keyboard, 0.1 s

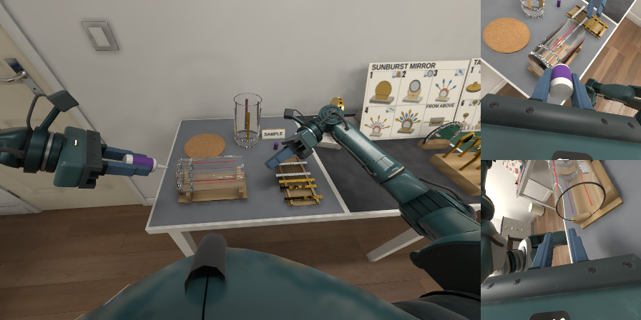R 86 346 329, -79 42 -44, -4 68 73, 26. L -211 262 248, 64 65 41, 53 0 -85, 31. Base. Head -8 45. Camera 463, 0 71 71, 100 0 0

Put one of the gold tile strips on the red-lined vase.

R> d7 w1 i4 L> d14 f2 w6 x5
